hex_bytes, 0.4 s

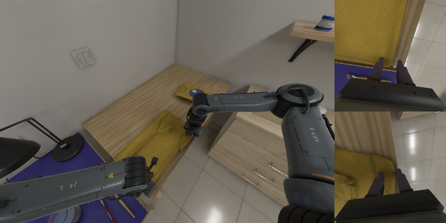R 145 630 331, 0 100 0, 79 0 -62, 36. L -94 633 69, 0 100 0, 78 0 -62, 36. Base. Head -30 50. Camera 672, 0 77 64, 100 0 0

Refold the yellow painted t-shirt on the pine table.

80C80D8CB8008008009DE8197EE8C08008008009DE800800800800800
